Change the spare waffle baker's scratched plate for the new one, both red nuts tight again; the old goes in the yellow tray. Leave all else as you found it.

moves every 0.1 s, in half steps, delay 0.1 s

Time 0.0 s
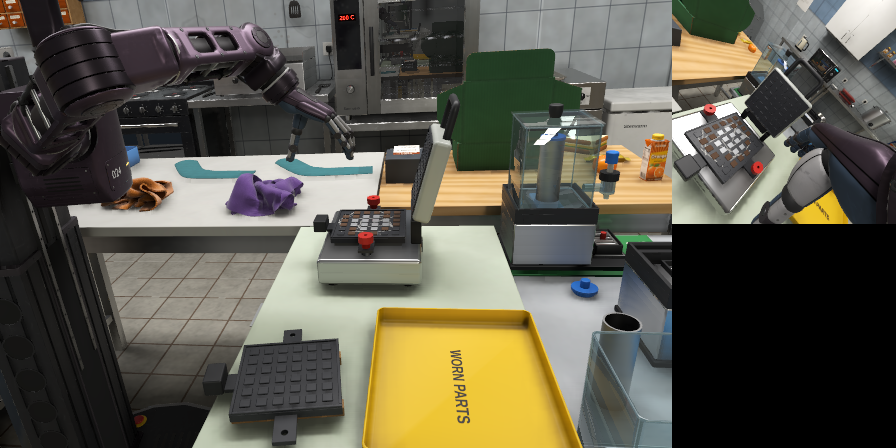C523 R490554461500600500600500505081t513490603i518589604m503590605r489590602l476588586e426510404

R499500502
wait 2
R497500503e501494498
Re503488497
Re503484497
Re503484497
Re504482495
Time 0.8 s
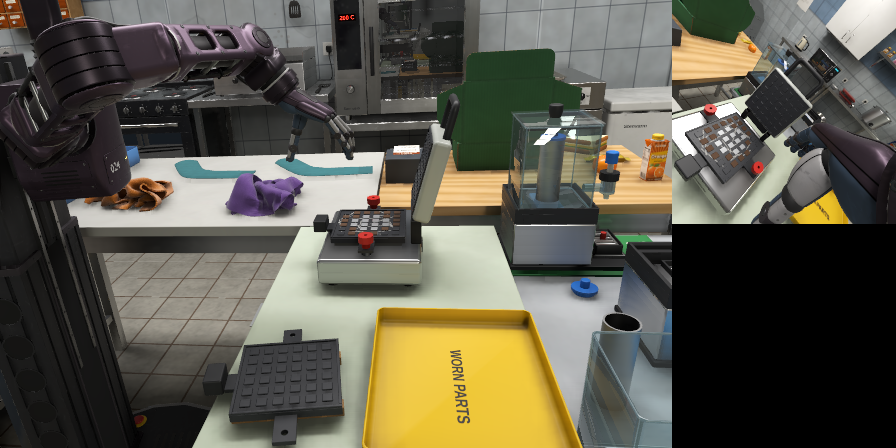C523 R489554461500600500600500505081t513490603i518589604m503590605r489590602l476588586e427508403

Re505478497
Re505476497
Re505476497
Re507476498
R499500502e507476498
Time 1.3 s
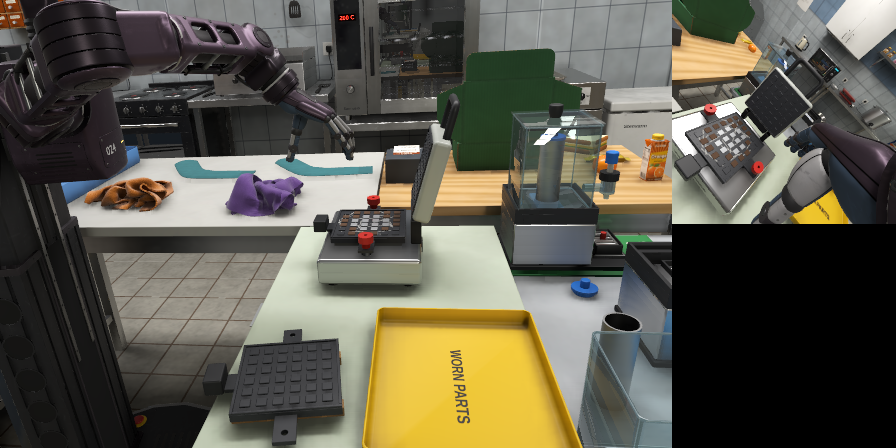C523 R489554461500600500600500505081t513490603i518589604m503590605r489590602l476588586e428502403

Re507476498
Re507476498
Re508476499
Re508474499
Re508472499
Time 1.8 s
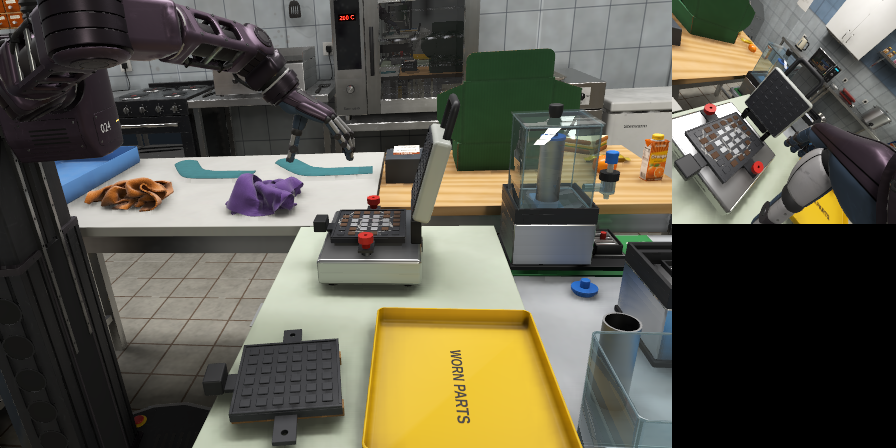C523 R490554461500600500600500505081t513490603i518589604m503590605r489590602l476588586e430496403

Re509472502
Re507476501
R497498503e507480501
Re506482502
R499496502e503488500
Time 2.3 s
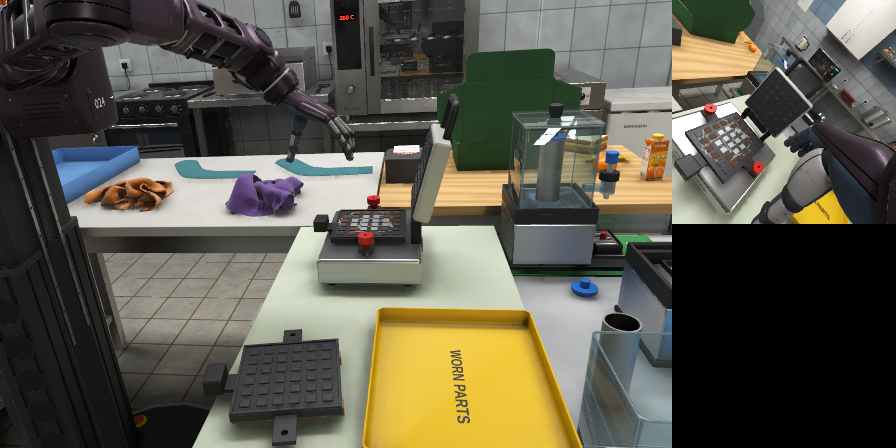C523 R489554461500600500600500505081t513490603i518589604m503590605r489590602l476588586e432490404

Re503492503
hold
hold
hold
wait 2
R497498503
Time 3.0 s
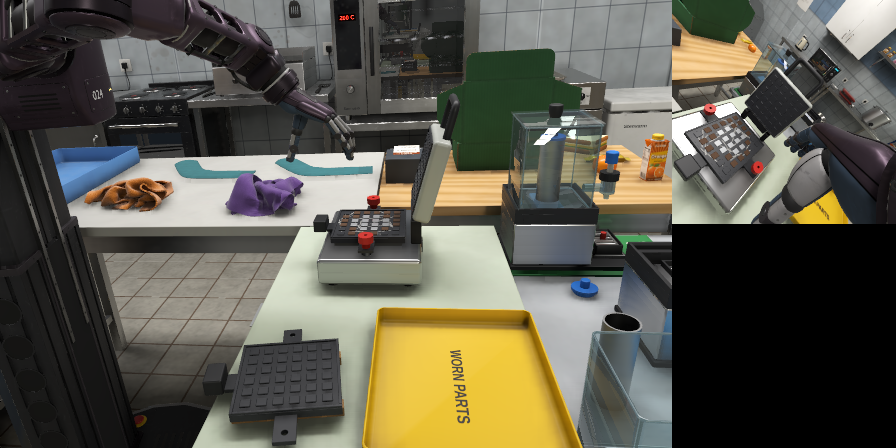C523 R489554461500600500600500505081t513490603i518589604m503590605r489590602l476588586e433489404

R493502505503502503500
R487506510509504508500
R480510514514508515500
R473514519520510520500
R469516524526514525500e497502495
R464514530531518529500e498498499
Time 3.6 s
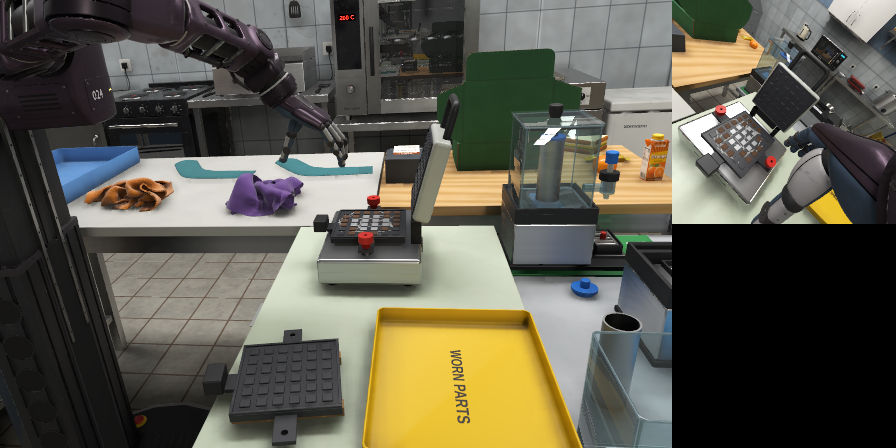C523 R485557464488598513599512499081t513490603i518589604m503590605r489590602l476588586e432490403

R460512534537522534500e498500499
R455510540540526540500e497508495
R454504545544530543500e497510495
R454496550549536547500e495510493
R459488554552542550500e495510493
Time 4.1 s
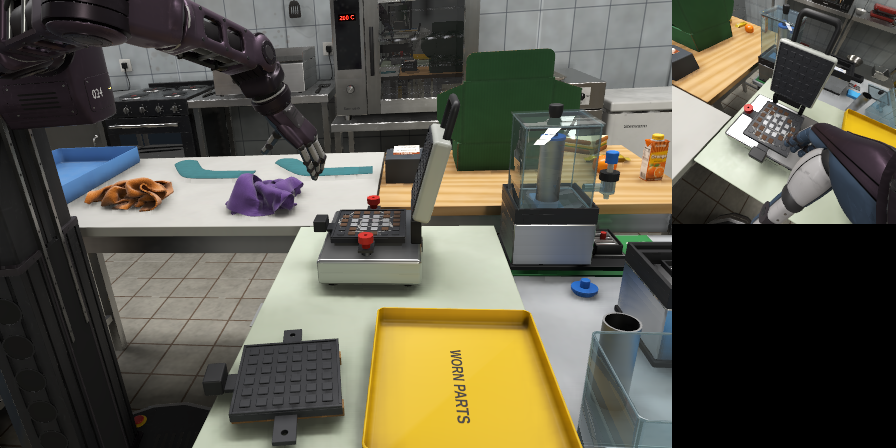C523 R473558476464576554586550486081t513490603i518589604m503590605r489590602l476588586e432491402

R465478557555548555500e495512493
R476468556558552558500e494512492
R488460553560558562500e494512492
R502454547559562564500e494510492
R517450538559568566500e494514492
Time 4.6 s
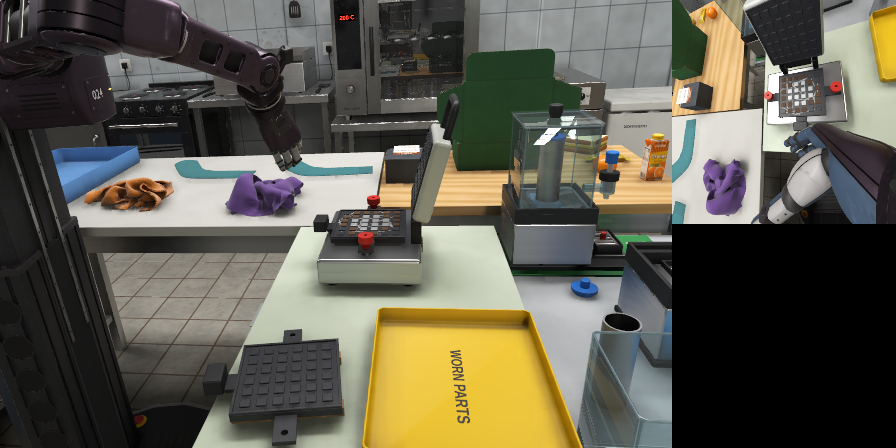C523 R470549488472529592549586488081t513490603i518589604m503590605r489590602l476588586e431494401

R532450527559572569500e492514491
R548452515558578574500e492518491
R558462500557580578500e491516489
R567472484554582578500e489516488
R574486469553584580500e491512492
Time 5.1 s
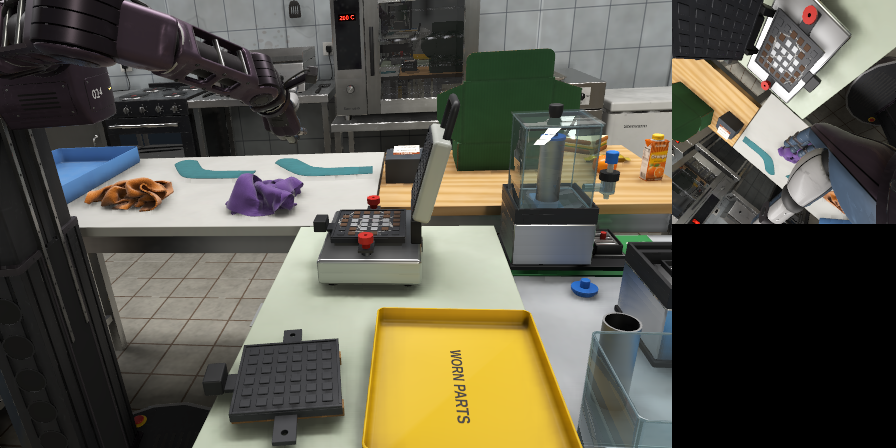C523 R486538490539481590487596525081t513490603i518589604m503590605r489590602l476588586e429497399

R573502455550584583500e492514493
R567520444548584586500e492512493
R558536436545582586500
R544550430540580585500
R530562428540578585500
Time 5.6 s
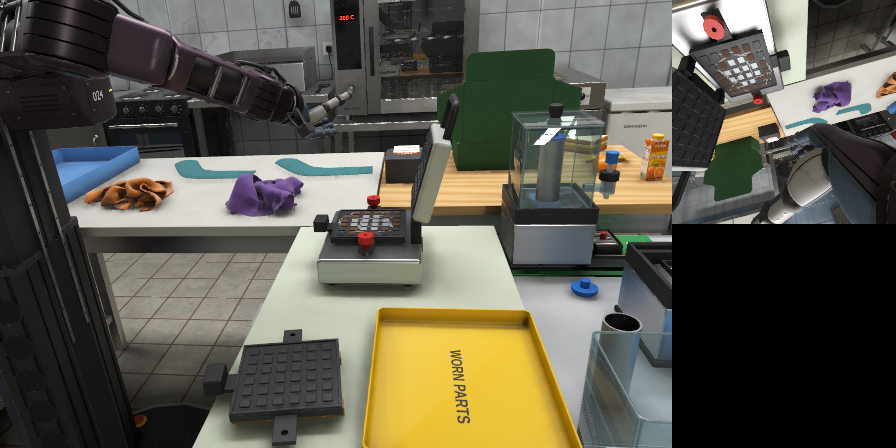C523 R502546473592505538466558574081t513490603i518589604m503590605r489590602l476588586e427500397

R512568431538576585500e492510491
R497574436535572585500e492512493
R482574445532566583500
R468572454532562580500
R459566462530558576500e492508493
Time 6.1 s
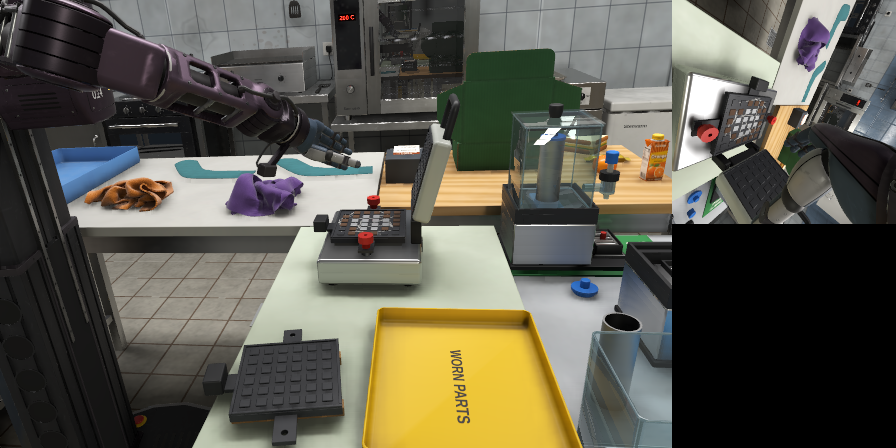C523 R499565457578562496491516598081t513490603i518589604m503590605r489590602l476588586e426502396

R451558471527554573500e492508493
R444552479525548569500e494508495
R444540489523544565500e495504496
R446532496521538558500
R450524499520534554500
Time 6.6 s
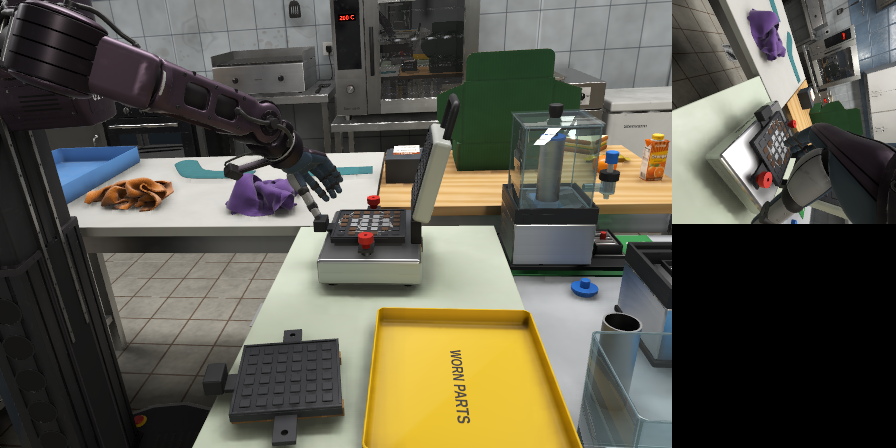C523 R487576453536593491522501598081t513490603i518589604m503590605r489590602l476588586e424504395

R453518502518528547500
R459514504516524540500
R466508505512518532500
R474504506509514526500
R479502506506510518500
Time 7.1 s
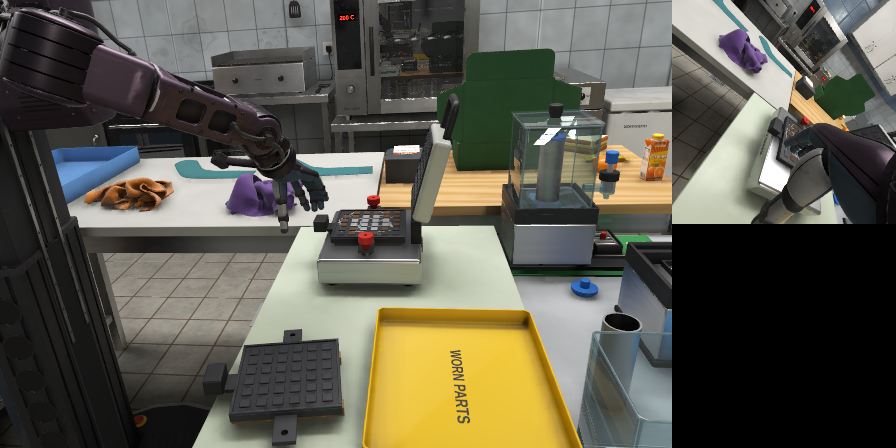C523 R477580454505600498539500592081t513490603i518589604m503590605r489590602l476588586e423506394

R488500505504506511500e500496500
hold
hold
hold
R499500502
hold
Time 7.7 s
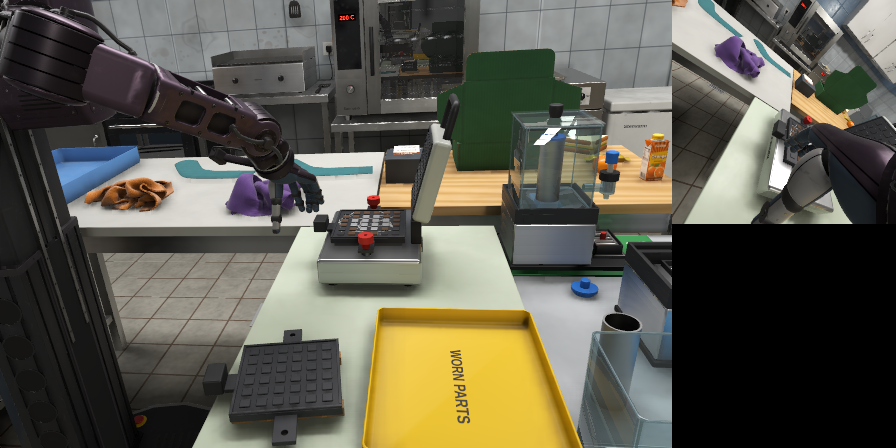C523 R475580454500600500542500591081t513490603i518589604m503590605r489590602l476588586e423505394

hold
Ri501500500r500493501l500499501
Rm501500500r500468497l501483506
Ri502500500m502500500r501447476l505456499
Rr502454458l506447476
Rr502475461l504464460
Rr500496477l501487466
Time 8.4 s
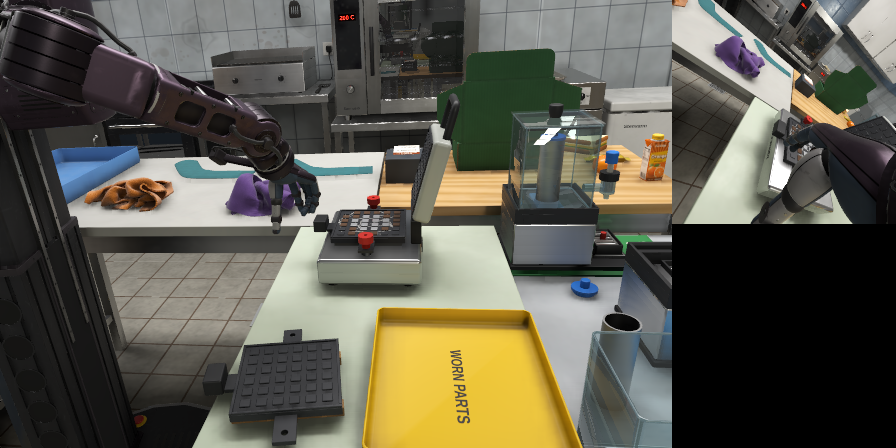C523 R475580454500600500542500591081t513490603i520589604m505590605r491535572l482537577e423505394

Rr500499493l500501485
Rr500500495l500501495
B501498503
B502490511
B505479524
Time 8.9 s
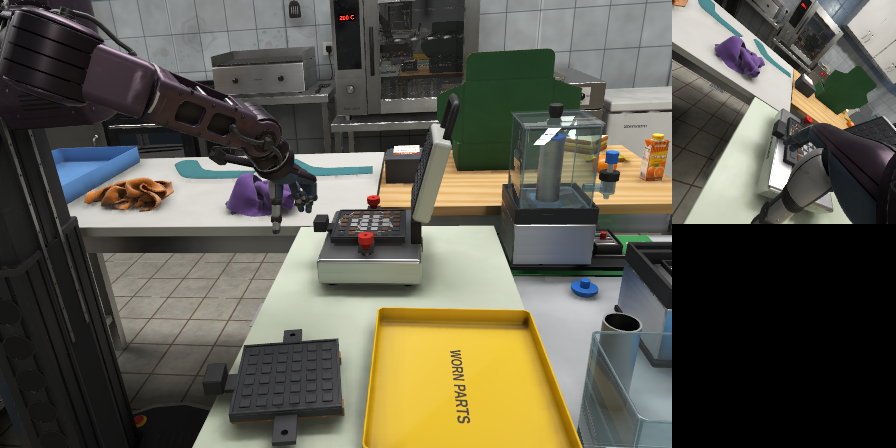C523 R475580454500600500541500591081t513489603i520589604m505590605r491534556l482533551e425505393

B508468536
B511460547
B513452555
B515447561
B516445564
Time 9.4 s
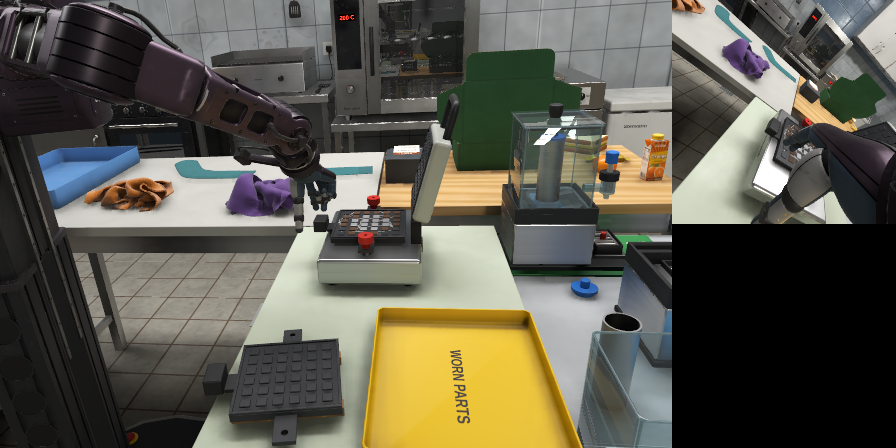C523 R487580454500600500527500596081t513489603i520589604m505590605r491533556l482533550e448505385

B516445565
B515446563
B514451557
B512458549
B509466540
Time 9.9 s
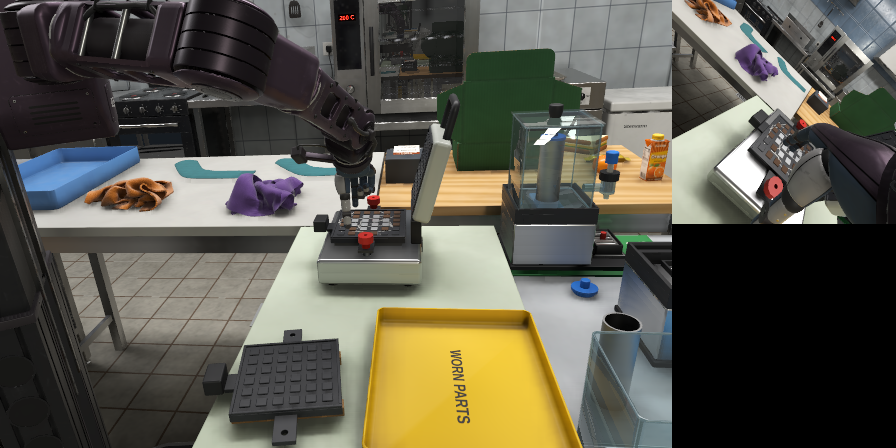C523 R505580457500600500503500600081t513489603i520589604m505590605r491533556l482533550e480505382

B506475529
B503486516
hold
hold
hold
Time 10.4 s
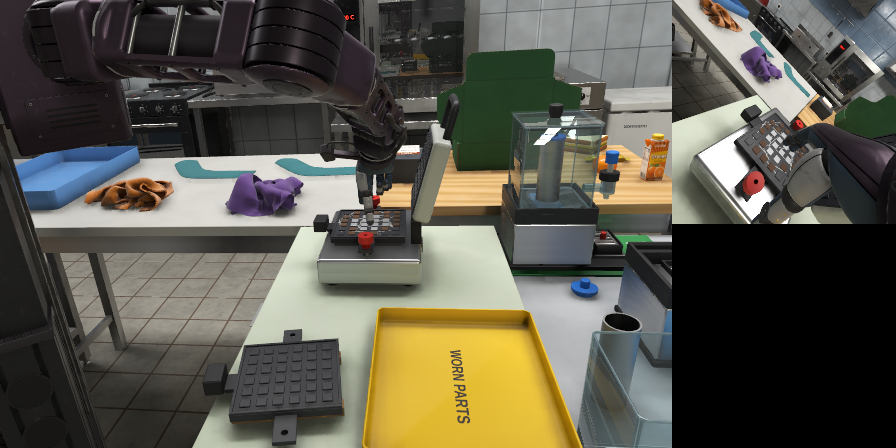C523 R509580459500600500498500600081t513489603i520589604m505590605r491533556l482533550e488505383

hold
hold
R500508494t500505501i500493501m500494500
R498516493t500512501i500485501m500488500
R498522496t500512501m500488500
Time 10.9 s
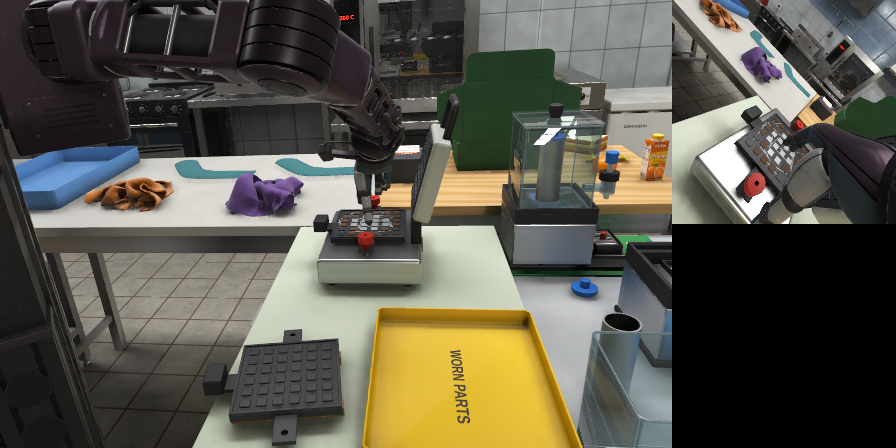C523 R508581459500600500498500600081t513492604i520585605m505587605r491533556l482533550e488506382

R498522499t500513500i500489500m500488500
R497516500t500510500i500496500m500494500
R497510500t500505500i500496500m500495500
Rt500502500i500499500m500499500
Rt500509500i500495500m500495500r500500499l501500499
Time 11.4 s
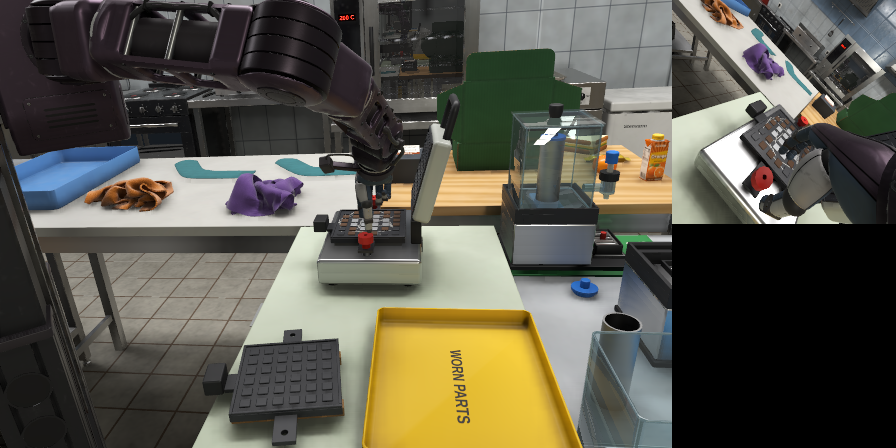C523 R508585458500600500498500600052t513508605i520571605m505573605r491533556l482533550e488508383

Rt500501500i500499500m500497500l501500500
Rt500509499i500495499m500495499l501500499
Rt500497500i500501500m500499500l500499500
hold
Rm500501500l500500501
Rm500501500
